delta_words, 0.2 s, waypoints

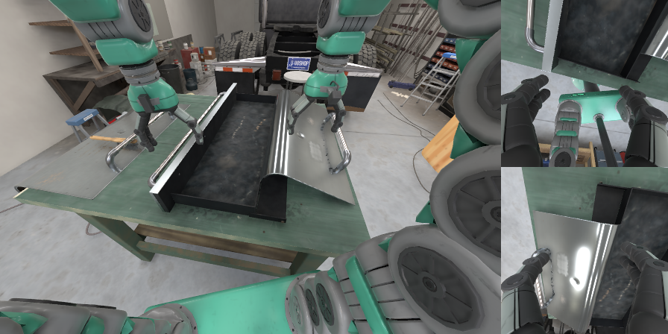R 176 250 416, 1 100 4, -100 1 1, 107, tips 0 -63 146, 12 61 147, -12 61 147. L -194 252 352, 6 100 3, 100 -7 7, 106, tips 0 62 146, 12 -61 147, -12 -61 147. Camera 1495, 0 70 72, 100 0 0

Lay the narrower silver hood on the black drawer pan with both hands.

R right 29 down 13 away 44 tipaway 3 cw 1 tipright 1 close 15t500506500i500489500m500489500 L right 26 down 16 tipaway 2 ccw 4 tipright 5 close 14t500496500i500511500m500511500
